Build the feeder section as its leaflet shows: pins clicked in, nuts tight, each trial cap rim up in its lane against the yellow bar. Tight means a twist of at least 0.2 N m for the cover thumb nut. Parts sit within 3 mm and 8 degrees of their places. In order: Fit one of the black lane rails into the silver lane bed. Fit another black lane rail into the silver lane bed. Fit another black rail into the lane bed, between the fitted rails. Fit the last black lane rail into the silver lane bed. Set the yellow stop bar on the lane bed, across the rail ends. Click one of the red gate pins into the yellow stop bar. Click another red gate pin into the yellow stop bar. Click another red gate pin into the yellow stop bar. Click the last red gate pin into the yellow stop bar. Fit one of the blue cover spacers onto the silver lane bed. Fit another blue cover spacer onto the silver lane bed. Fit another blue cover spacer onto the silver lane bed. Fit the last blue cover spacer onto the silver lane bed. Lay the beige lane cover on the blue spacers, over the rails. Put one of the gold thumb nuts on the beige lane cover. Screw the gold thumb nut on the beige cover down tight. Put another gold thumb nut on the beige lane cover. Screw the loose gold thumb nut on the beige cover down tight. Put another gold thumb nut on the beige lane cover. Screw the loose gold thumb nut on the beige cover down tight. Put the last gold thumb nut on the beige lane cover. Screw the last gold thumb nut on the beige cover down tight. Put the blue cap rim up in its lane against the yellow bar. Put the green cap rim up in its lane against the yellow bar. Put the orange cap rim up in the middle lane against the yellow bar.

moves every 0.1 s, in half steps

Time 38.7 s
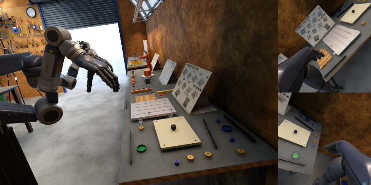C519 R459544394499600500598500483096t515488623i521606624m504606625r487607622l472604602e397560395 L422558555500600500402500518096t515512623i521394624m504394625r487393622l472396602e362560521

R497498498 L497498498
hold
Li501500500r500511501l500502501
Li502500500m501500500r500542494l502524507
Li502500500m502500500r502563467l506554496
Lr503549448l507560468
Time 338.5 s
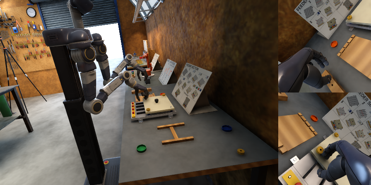C519 R490613530500600500592500540036t515522625i523572625m506572625r490540566l479539559e419588463 L495596610500600500404500529027t515474624i524432626m506432625r490459566l479461559e422587582

R464500521500488500500
R473500533500488500500
R482500538500488500500i501503500
R491502539502488501500
R508502533500488500500i500504501m502506502
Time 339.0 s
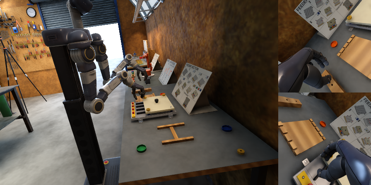C519 R485613539500600500587500550032t515522625i524571625m506566624r490540566l479539559e420588464 L495596610500600500404500529027t515474624i524432626m506432625r490459566l479461559e422587582

R523502520500488500500m502508502
R533502508500490500500i500501500m501509502
R536502491500490500500m500509502
R532500473500490500500m500507502
R528500461500490500500m499503501
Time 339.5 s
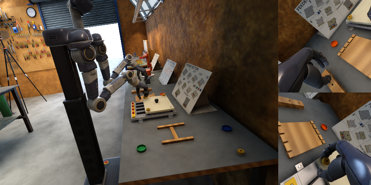C519 R493613538500600500581500559039t515522625i524572625m507578627r490540566l479539559e422588468 L495597611500600500404500529027t515474624i524432626m506432625r490459566l479461559e422587582

R523500460500490500500m499499500
R516500461500490500500m499497500
R505500461500490500500i498495500m499496499
R489500463500490500500i498492500m500496499
R473502470499490502500i499490499
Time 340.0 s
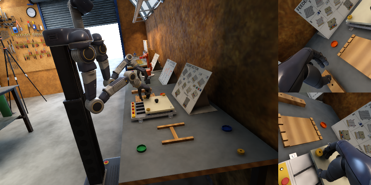C519 R495613530501600500575500566039t515522625i523577626m506573626r490540566l479539559e420588465 L495597611500600500404500529027t515474624i524432626m506432625r490459566l479461559e422587582

R464502486499490502500i500489499
R460500509500488500500i500492499
R462500524500488500500i501497499
R470498531500490500500i501502500
R479500536499488502500i501505500
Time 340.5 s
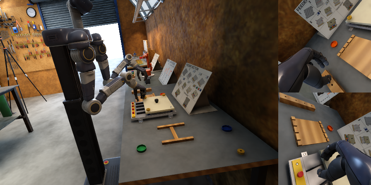C519 R486613533501600500568500573032t515522625i524569625m506567624r490540566l479539559e417588462 L495596610500600500404500529027t515474624i524432626m506432625r490459566l479461559e422587582

R496502535499488502500
R513504529500488500500m501507502
R527504518500488500500m501508502
R536502502500490500500m500509502
R539500486500490500500m499507502
